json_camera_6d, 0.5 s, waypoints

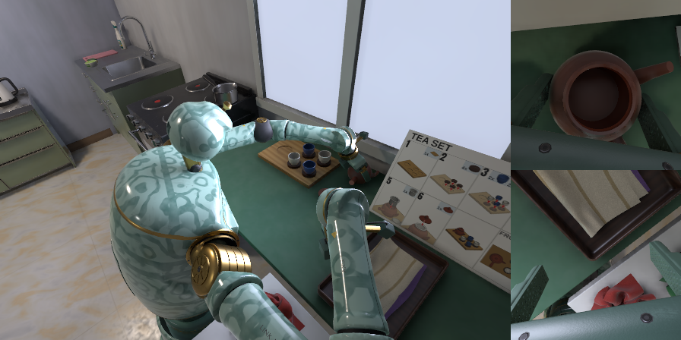R 202 225 602, 21 74 64, 19 62 -76, 110. L 413 6 1021, 55 54 63, 32 57 -76, 88. Base. Camera 1519, -12 -76 -64
{"right": {"position": [0.202, 0.225, 0.602], "rotation": [0.960, -0.281, 0.011, 0.189, 0.616, -0.765], "gripper": 0.110}, "left": {"position": [0.413, 0.006, 1.021], "rotation": [0.771, -0.620, -0.144, 0.315, 0.569, -0.760], "gripper": 0.088}, "base": [0.000, 0.000, 0.000]}

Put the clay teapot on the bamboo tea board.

{"right": {"position": [0.202, 0.225, 0.602], "rotation": [0.960, -0.281, 0.011, 0.189, 0.616, -0.765], "gripper": 0.110}, "left": {"position": [0.405, -0.011, 1.005], "rotation": [0.772, -0.619, -0.143, 0.315, 0.568, -0.760], "gripper": 0.078}, "base": [0.000, 0.000, 0.000]}
